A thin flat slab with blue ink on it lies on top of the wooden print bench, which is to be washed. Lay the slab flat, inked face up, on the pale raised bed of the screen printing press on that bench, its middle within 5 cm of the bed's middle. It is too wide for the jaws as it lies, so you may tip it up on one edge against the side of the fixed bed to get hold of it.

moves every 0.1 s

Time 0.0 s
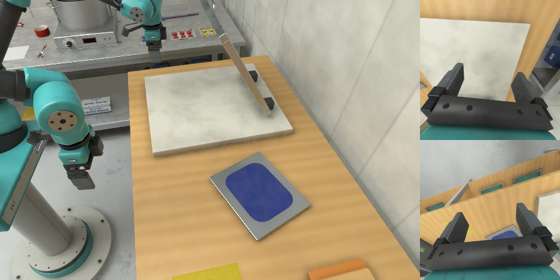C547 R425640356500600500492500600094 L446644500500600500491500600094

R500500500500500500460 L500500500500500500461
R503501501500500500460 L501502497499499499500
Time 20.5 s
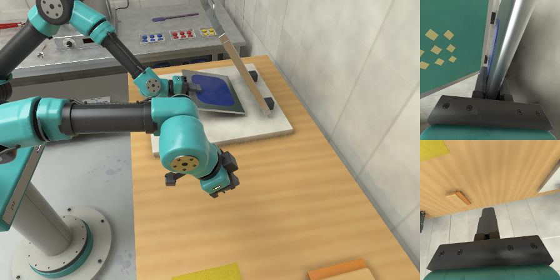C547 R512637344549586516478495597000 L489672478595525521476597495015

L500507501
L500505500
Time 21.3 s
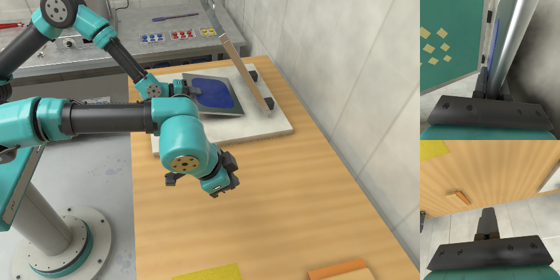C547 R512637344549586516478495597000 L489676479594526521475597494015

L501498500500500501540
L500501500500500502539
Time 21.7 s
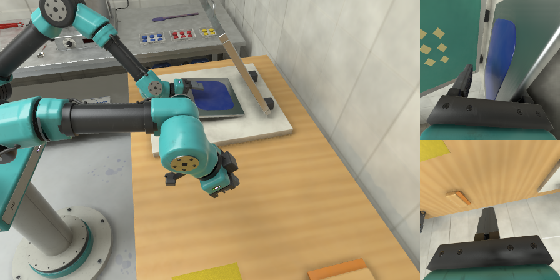C547 R512637344549586516478495597000 L489676479593529521472596494071

L497503500498500513500
L497503500497500516500
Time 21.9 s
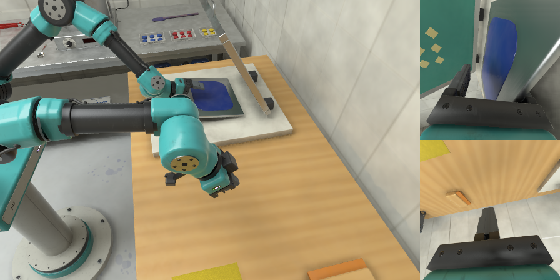C547 R512637344549586516478495597000 L489677479592535521466594493071

L497503500497500516500
L497502499497500515500
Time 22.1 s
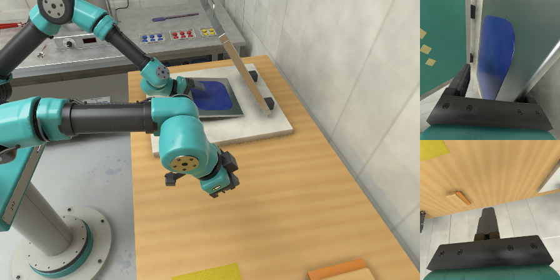C547 R512637344549586516478495597000 L489678479587545520456589490071

L497502499497500514500
L497501499497501513500
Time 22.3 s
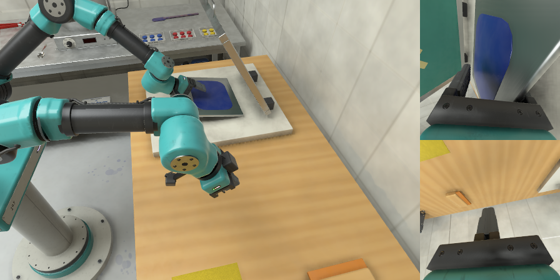C547 R512637344549586516478495597000 L488679479581556519446583488071

L496501499498501510500
L494500498499501506500
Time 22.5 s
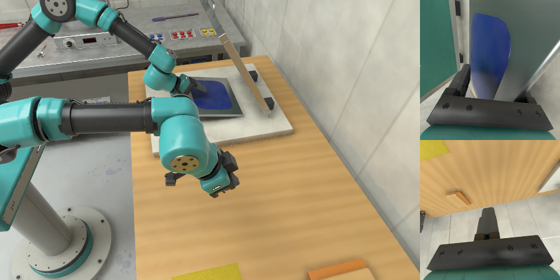C547 R512637344549586516478495597000 L488679479577561518440579487071

L489500497499500504500
L485499497
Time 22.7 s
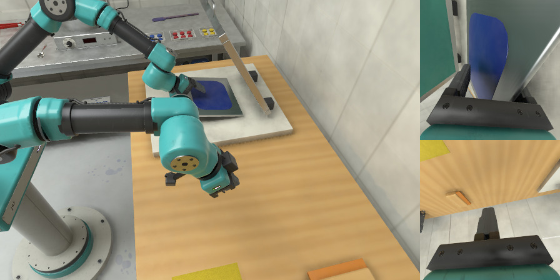C547 R512637344549586516478495597000 L487679478576563517439578486071

L483500496
L483499496
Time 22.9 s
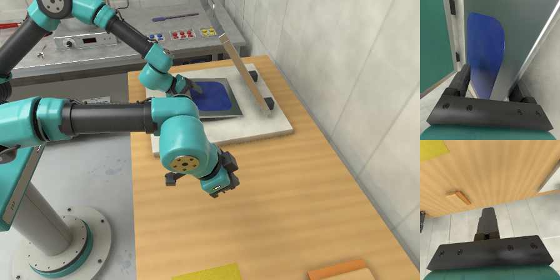C547 R512637344549586516478495597000 L483679477575563517438577486071

L484499497
L483499496
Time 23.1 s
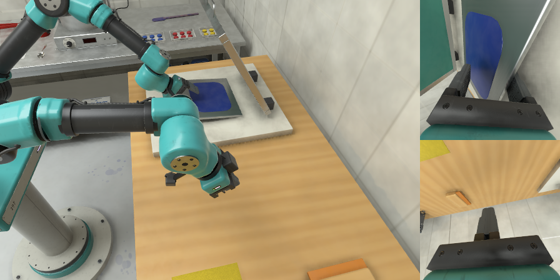C547 R512637344549586516478495597000 L479679477575564517438577486071

L484497496
L484493496
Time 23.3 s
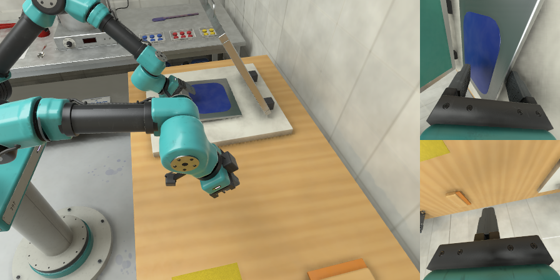C547 R512637344549586516478495597000 L476678476575563517438577486070

L482487496
L479478496
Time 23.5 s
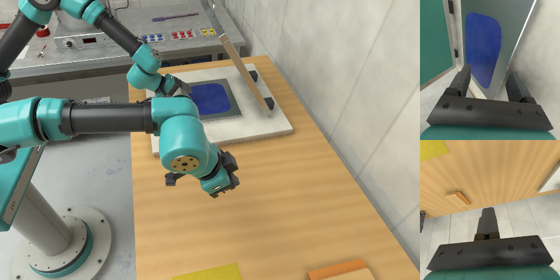C547 R512637344549586516478495597000 L474677475575564517438577486070

L476471495
L476470494
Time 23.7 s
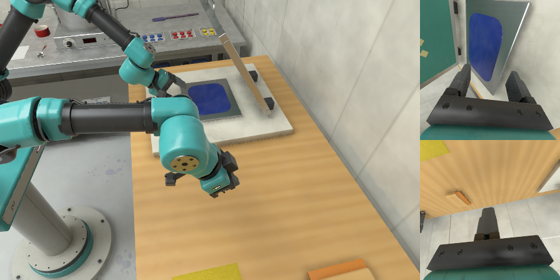C547 R512637344549586516478495597000 L468671474575564517438577486070

L481477496
L487485497
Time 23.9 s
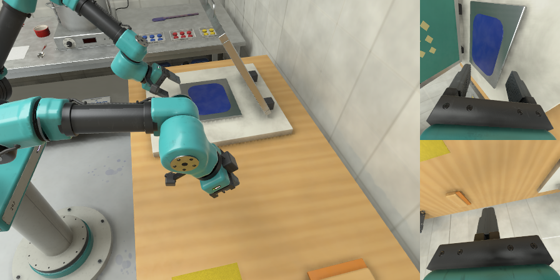C547 R512637344549586516478495597000 L462663473575564517438577486070

L494493499
hold
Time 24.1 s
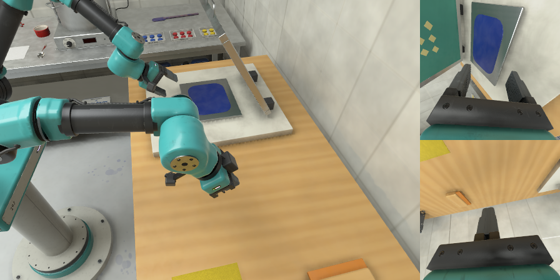C547 R512637344549586516478495597000 L461661472575564517438577486070

hold
hold
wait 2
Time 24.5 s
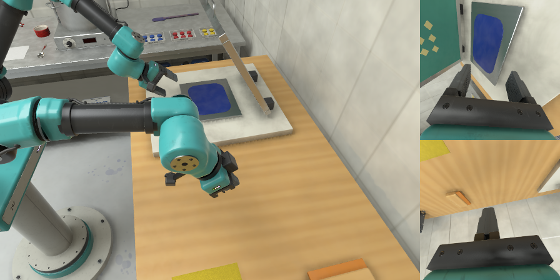C547 R512637344549586516478495597000 L461661473575564517437577486070

L500501500
L499502500
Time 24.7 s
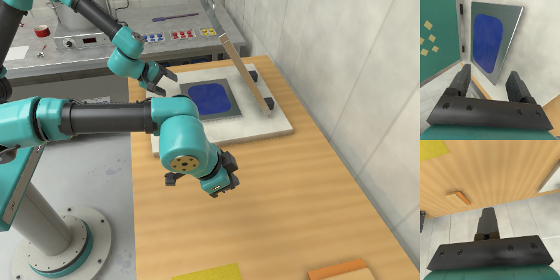C547 R512637344549586516478495597000 L461662473575564517437577486070

hold
hold
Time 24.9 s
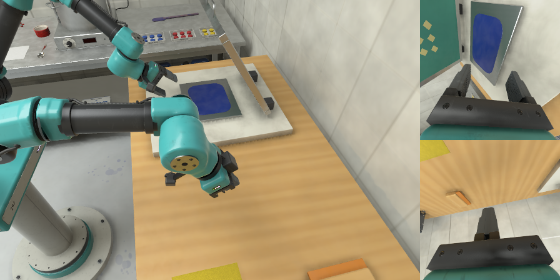C547 R512637344549586516478495597000 L461662473575564517437577486070

hold
hold
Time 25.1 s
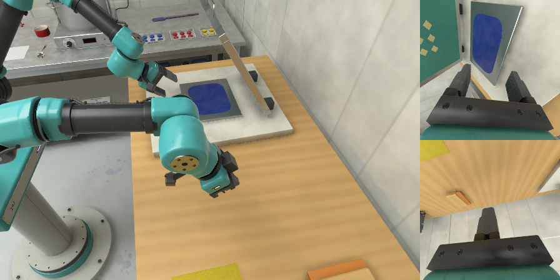C547 R512637344549586516478495597000 L461662473575564517437577486070

hold
hold
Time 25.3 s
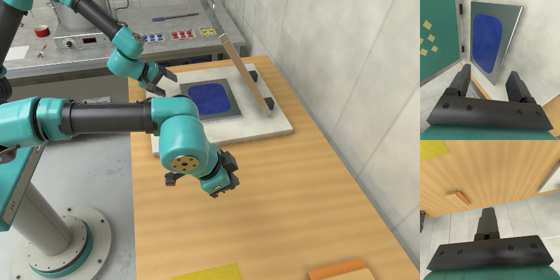C547 R512637344549586516478495597000 L461662473575564517437577486070

hold
hold
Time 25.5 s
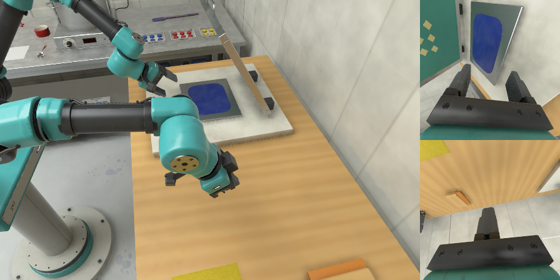C547 R512637344549586516478495597000 L461662473575564517437577486070

done
